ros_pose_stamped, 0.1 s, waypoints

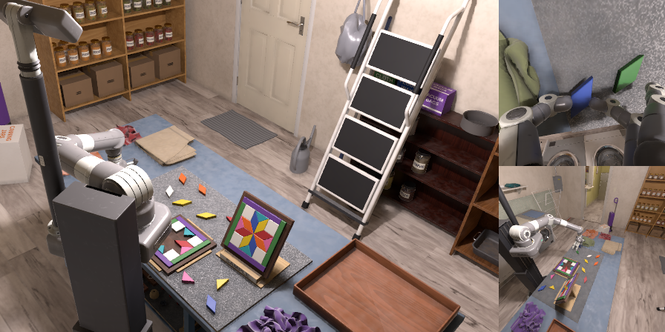R 549 390 58, -4 -5 -100, -63 -78 6, 27, tips 0 -28 158, 30 114 166, 0 22 160, -30 117 163. Base. Camera -903 -674 1435, 79 25 -57, 34 -94 6
pose: {position: {x: 0.5488, y: 0.3897, z: 0.0579}, orientation: {x: 0.943, y: -0.333, z: -0.010, w: 0.028}}
gripper: {position: 0.0268}
thumb: {thumb_x: 0.0000, thumb_y: -0.0278, thumb_z: 0.1578}
index: {index_x: 0.0303, index_y: 0.1136, index_z: 0.1660}
middle: {middle_x: 0.0000, middle_y: 0.0223, middle_z: 0.1602}
ring: {ring_x: -0.0303, ring_y: 0.1174, ring_z: 0.1634}
base: {forward: 0.0000, left: 0.0000, turn_left: 0.000}

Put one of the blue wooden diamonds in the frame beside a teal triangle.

pose: {position: {x: 0.5133, y: 0.2749, z: 0.0830}, orientation: {x: 0.983, y: -0.179, z: -0.006, w: 0.033}}
gripper: {position: 0.0120}
thumb: {thumb_x: 0.0000, thumb_y: -0.0256, thumb_z: 0.1568}
index: {index_x: 0.0303, index_y: 0.1102, index_z: 0.1681}
middle: {middle_x: 0.0000, middle_y: 0.0187, middle_z: 0.1589}
ring: {ring_x: -0.0303, ring_y: 0.1164, ring_z: 0.1634}
base: {forward: 0.0003, left: 0.0000, turn_left: 0.000}
